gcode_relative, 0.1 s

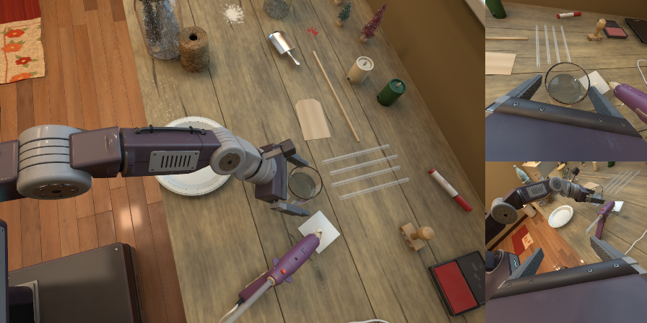R 444 -168 1020, 21 77 -61, 86 -44 -26, 110. L 773 97 814, 69 -24 -68, -33 -95 0, 110. Camera 527 -43 1477, 18 33 -93, 96 -28 9

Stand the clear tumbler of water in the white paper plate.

T2 G91 G1 X0.0 Y0.0 Z0.0 A0.0 B0.0 C0.0 S70.0
